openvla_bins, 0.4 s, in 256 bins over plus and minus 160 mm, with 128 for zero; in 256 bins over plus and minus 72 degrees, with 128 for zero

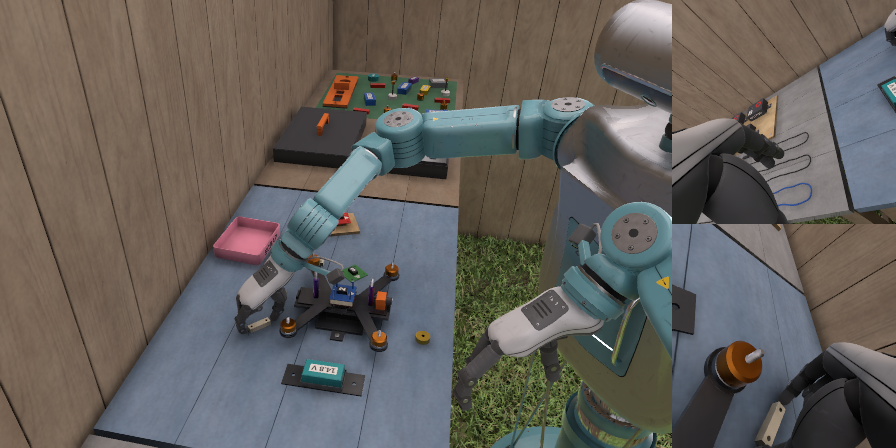R -143 181 1040, -13 72 68, -83 30 -47, 31, tips 15 15 124, 15 77 126, 6 44 66. L 202 186 657, -1 83 55, 97 -13 22, 96, tips 15 12 123, 21 -106 124, 4 -106 125. Base. Camera 744, 1 -83 -55

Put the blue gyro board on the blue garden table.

128 125 126 128 128 128 85 128 129 128 128 128 128 128 128 132 128 128 128 128 128 128 255 128 128 128 128 128 128 128 128 128 128 128 128
